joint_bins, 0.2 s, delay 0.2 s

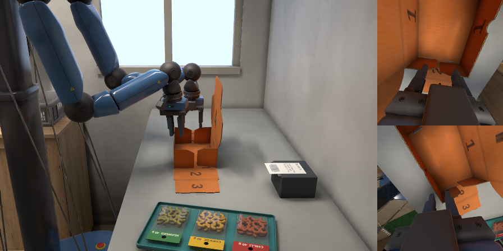R joints -24 8 104 0 -107 -50, 460 -45 129, 9 3 -100, 96 -27 8, 26. L joints -10 15 89 0 -103 -80, 518 138 90, 1 0 -100, -100 0 -1, 61. Torso joints 752. Base. Camera 493 -1216 568, 1 94 -33, 100 -1 0

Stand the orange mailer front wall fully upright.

152 129 119 129 134 156 0 128 128 128 128 128 128 168 128 128 128 128
